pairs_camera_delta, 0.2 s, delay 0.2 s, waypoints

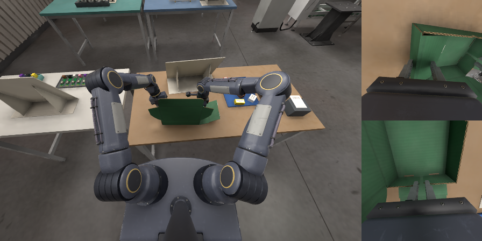R 131 -82 850, 0 49 87, -1 -87 49, 17. L -116 -84 859, 33 66 67, 94 -24 -23, 47. Base. Head 0 60. Camera 774, 0 -50 -87

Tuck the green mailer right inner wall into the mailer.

R: position x=+2 y=+1 z=+0 rotation rx=-0.3 ry=+0.0 rz=+0.2 grip=+1 | L: position x=+0 y=+15 z=+21 rotation rx=-0.1 ry=-19.3 rz=+18.6 grip=-4 | base forward=+0 left=+0 turn_left=+0.0
